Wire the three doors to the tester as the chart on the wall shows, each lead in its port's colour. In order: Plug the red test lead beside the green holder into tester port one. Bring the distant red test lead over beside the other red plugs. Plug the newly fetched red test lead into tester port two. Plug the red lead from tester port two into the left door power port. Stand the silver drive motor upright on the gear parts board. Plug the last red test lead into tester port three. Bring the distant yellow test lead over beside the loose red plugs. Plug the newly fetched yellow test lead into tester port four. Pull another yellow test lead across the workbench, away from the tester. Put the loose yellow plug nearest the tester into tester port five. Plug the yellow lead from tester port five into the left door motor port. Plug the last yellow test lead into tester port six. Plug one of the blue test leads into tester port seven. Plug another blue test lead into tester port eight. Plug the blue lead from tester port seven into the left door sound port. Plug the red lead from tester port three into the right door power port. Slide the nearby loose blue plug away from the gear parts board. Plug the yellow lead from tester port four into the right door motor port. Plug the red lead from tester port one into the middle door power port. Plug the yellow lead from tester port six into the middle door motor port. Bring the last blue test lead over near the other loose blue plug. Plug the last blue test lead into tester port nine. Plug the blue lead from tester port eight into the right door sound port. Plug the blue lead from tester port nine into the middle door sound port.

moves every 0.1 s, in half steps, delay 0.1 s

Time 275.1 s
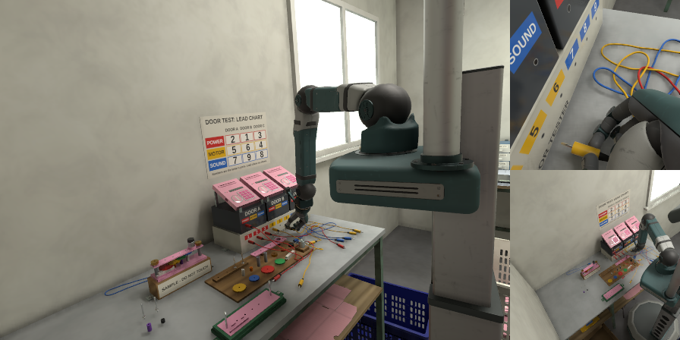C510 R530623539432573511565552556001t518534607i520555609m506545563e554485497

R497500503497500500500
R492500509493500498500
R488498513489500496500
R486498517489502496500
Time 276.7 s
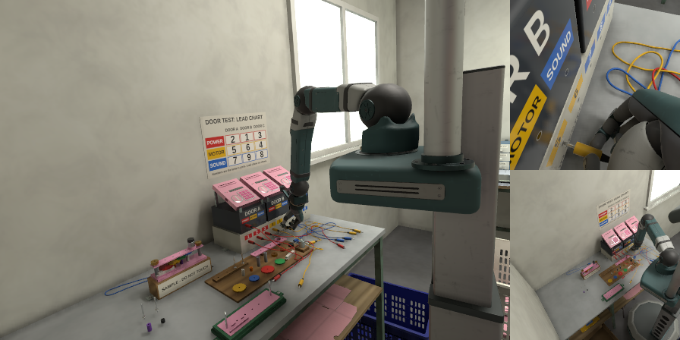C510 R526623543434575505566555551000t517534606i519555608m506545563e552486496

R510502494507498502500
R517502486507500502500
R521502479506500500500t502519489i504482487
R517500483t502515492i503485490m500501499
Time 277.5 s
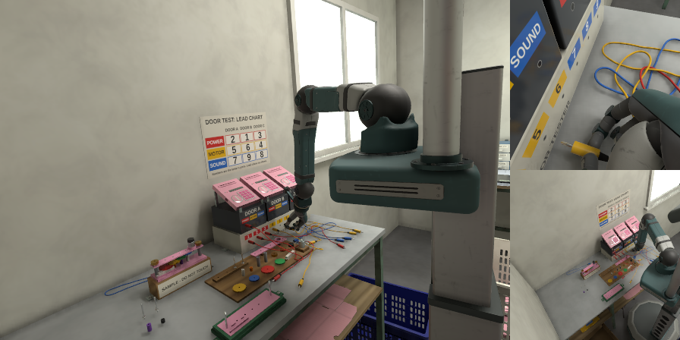C510 R529623539433574508565553554002t519534607i521555609m506546562e554485497

R498500501497500500500
R494502505492500497500
R492502509488498495500
R489502512483496493500
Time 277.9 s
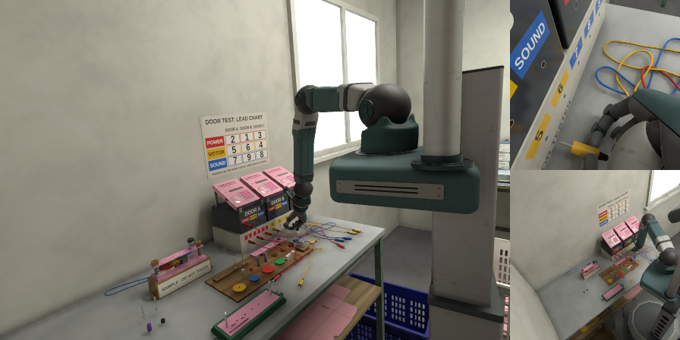C510 R528624540435576503566555551002t519534607i522555609m506546562e554485496

R489500512488498495500
R488500511
R491500508497500500500
Rt502510495m500499501
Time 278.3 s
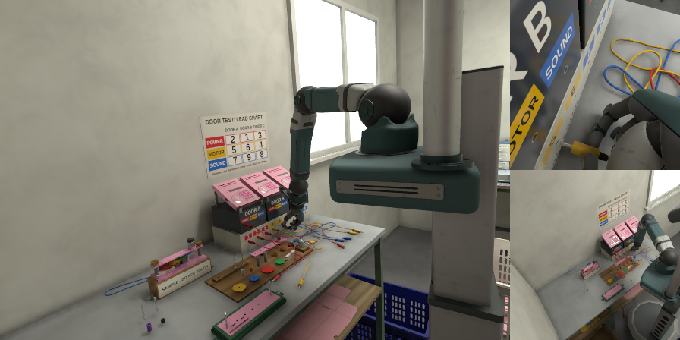C510 R526624542436577499567556549002t519534607i522555609m506546562e553486496

R497498503
R497496503t503512494i500487491
R497494503t503514492i500485489
R498494504t504516491i502484488
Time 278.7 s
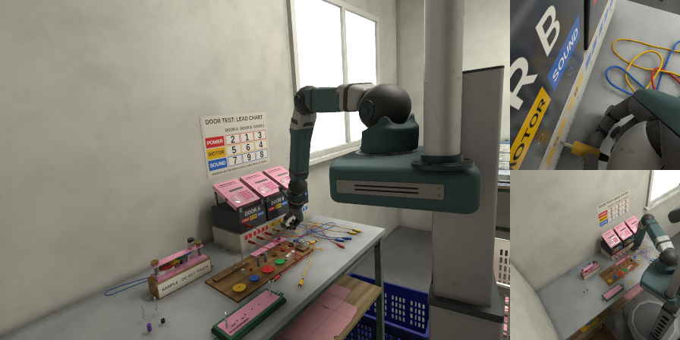C510 R526623542436577499567556549001t519534607i519554608m506545563e553486496

R500494503t503518489i504483487
R498494501t502516491i503485489
R498494501t502518490i504483488
R497492503t502520488i504481486
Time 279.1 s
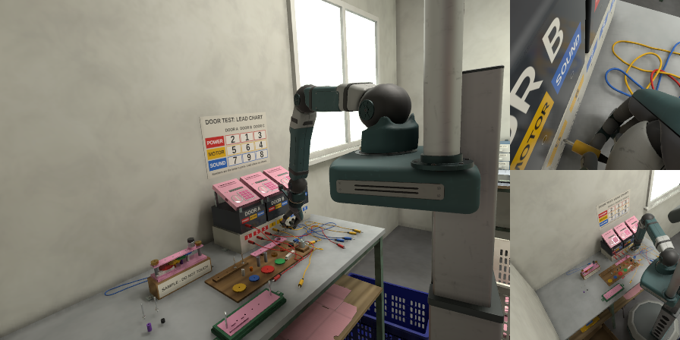C510 R526622542436577499567556549001t520534606i519554608m506545563e553485496

Ri504480485
R495500504i505480485
R495504507
R494506508
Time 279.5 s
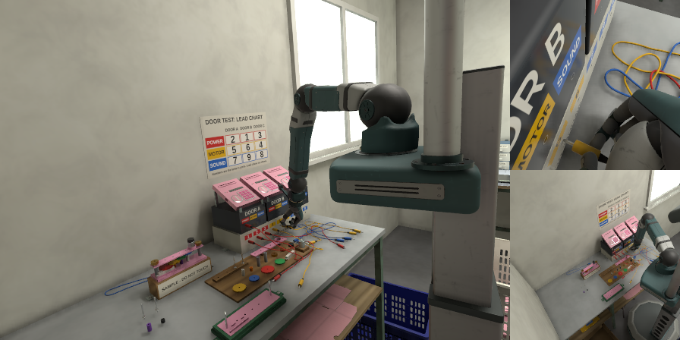C510 R526622542436577499567556549000t519534606i519554608m506545563e553485496

hold
hold
hold
R500502503504500502500
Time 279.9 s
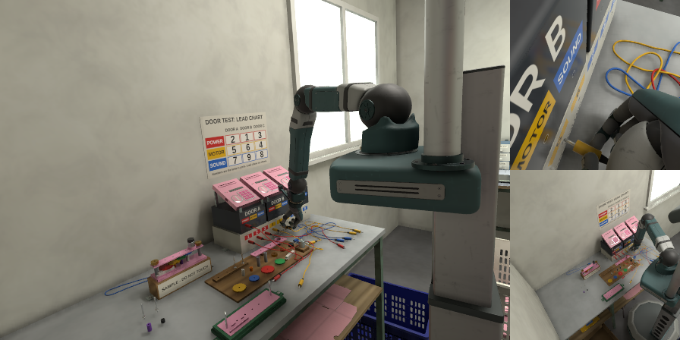C510 R526623542436577499567556549000t519534606i519554608m506545563e553485496

R506502498507500502500
R512502489507498502500
R518502481506500500500t502519489i504482486
R517500483503500500500t502515492i504485489m500501499
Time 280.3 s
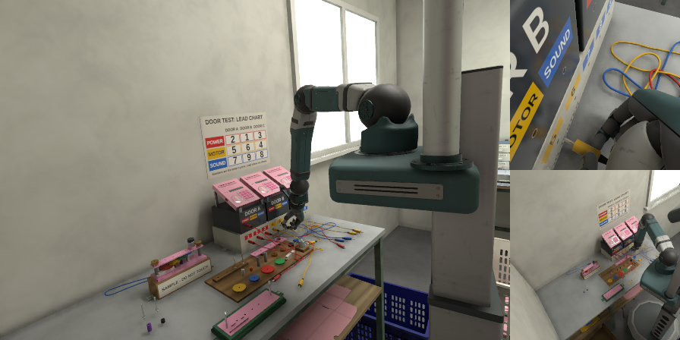C510 R528623541435576502566555552000t520534607i519554608m506545563e553485496

R512500487t501511495i502489492
R508502493t501509495i502490493
hold
Ri500489492
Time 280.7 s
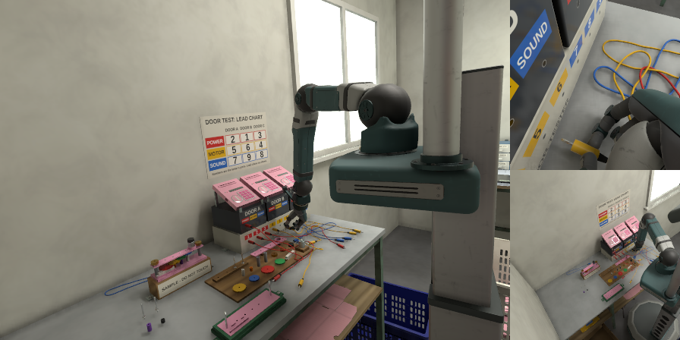C510 R529623539435576503566554552002t520534607i522555609m506546562e554484496

hold
hold
R498500501496498498500
R497500505492496497500
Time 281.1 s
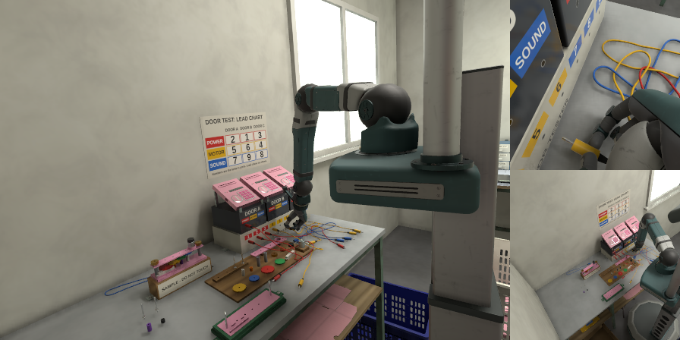C510 R529623539436577501566555551001t520534606i520555608m506546562e554484496

R494502508486494493500
R495504510482492492500
R494504511483494493500
R494502511488496495500
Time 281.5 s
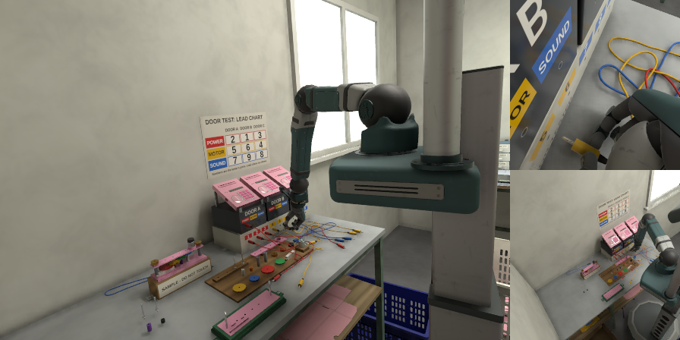C510 R528624541440579491567556548001t520534606i520555608m506546562e554486497

R492500509492496497500
R492500507
R494500505
R495500504
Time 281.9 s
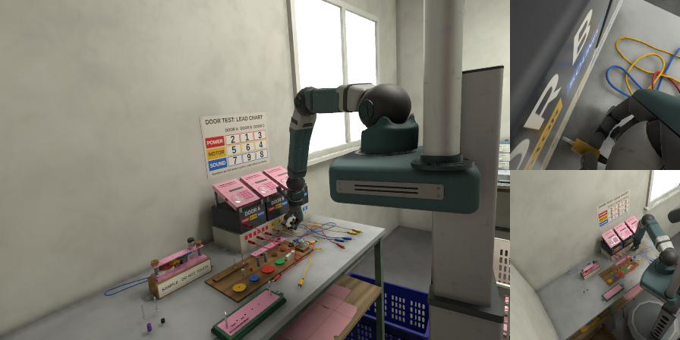C510 R527624542441580487567557547001t520534606i520554608m506546562e553487497

R497496503
R498494501
R500492500
R498492501t501510496i501488492m500499501
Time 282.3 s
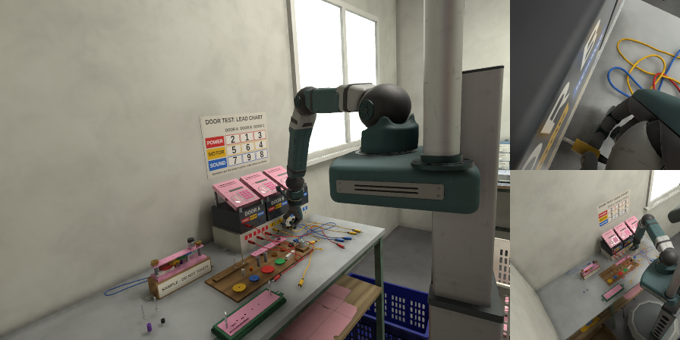C510 R527623542441580487567557548001t520534606i520554608m506546562e553486496

R498492501t501509496
R498492501i501489493
R498492501t501511495i502487492
R498494501t501510495i502488492
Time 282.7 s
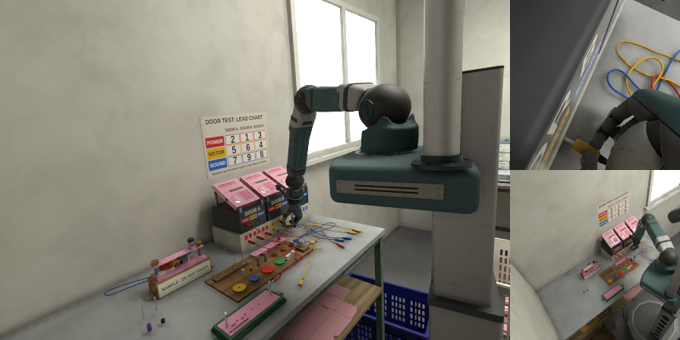C510 R527622542441580487567557547001t520534606i519554608m506545563e553485496

R497498503t501512494i503486491
R497504503t501514493i503485489
R495506504t501516491i504483487
R494506505t502518490i505482486
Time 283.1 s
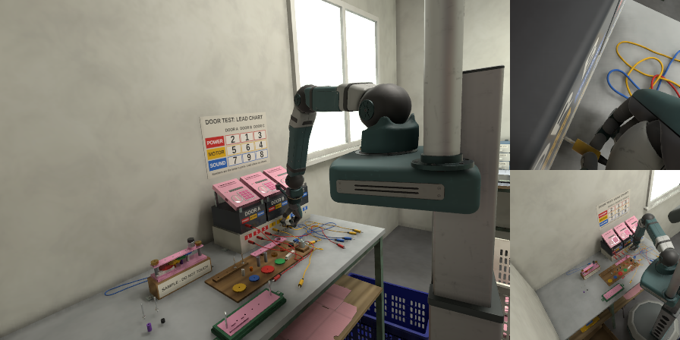C510 R526622542441580487567557547000t519534606i519554608m506545563e553485496

Rt502520488i505480484
R497502505
hold
hold
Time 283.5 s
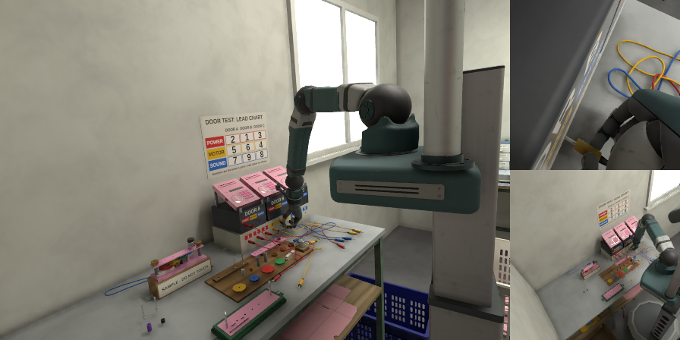C510 R526623543441580487567557547000t519534606i519554608m506545563e553486496

hold
R500502500504500502500
R505502493507500502500
R511502485507500502500
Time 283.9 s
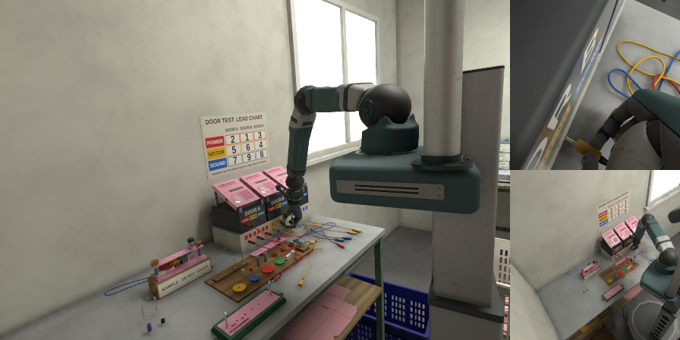C510 R527623542440579489566556549000t519534606i519554608m506545563e553485496

R517502480t502516491i504483487
R515502481503500500500t501512494i503486490m500501499
R512502487t501508496i502489493
R508500493
